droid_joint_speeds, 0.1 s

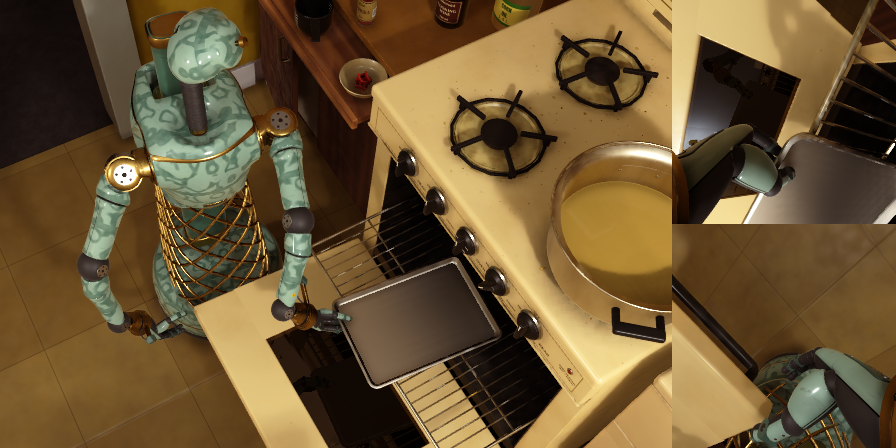R joints 45 38 50 55 3 -36 24, 246 -158 28, -15 96 -24, 4 -24 -97, 69, tips 13 -2 104, 18 81 106, 3 80 105. L joints 78 -5 34 44 -95 -74 -42, 456 227 192, 24 96 -12, 3 12 99, 0, tips 11 -37 101, 16 -47 104, 1 -47 103. Torso joints 409. Camera 1214 -192 2097, -46 22 -86, 36 93 4

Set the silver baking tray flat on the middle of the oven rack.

[-0.01, -0.08, 0.00, -0.06, 0.01, 0.00, 0.03, 0.14, 0.000, 0.000, 0.000, 0.000, 0.000, 0.000, 0.000, 0.000, 0.000, 0.05, 0.05, -0.01, 0.14, -0.01, 0.01, 0.08, 1.00, 0.000, 0.000, 0.000, 0.000, 0.000, 0.000, 0.000, 0.000, 0.000, 0.000]
